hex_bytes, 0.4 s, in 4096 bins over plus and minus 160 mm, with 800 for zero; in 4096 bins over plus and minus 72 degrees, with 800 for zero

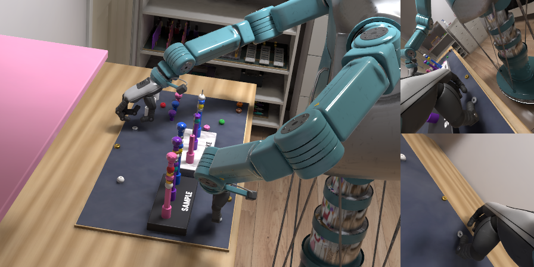R -90 909 1647, -4 100 -1, -98 -4 -18, 14, tips 17 26 107, 17 67 107, 6 44 74. L 136 909 1251, 0 100 4, -17 4 -99, 14, tips 17 -26 107, 17 -67 108, 6 -44 74. Base. Camera 939, 5 49 87, 99 -10 0

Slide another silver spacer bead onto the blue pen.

7FB7E890E800800800D86800800800800800800800800800800800800800800800D93800800800800800800800800800800800800
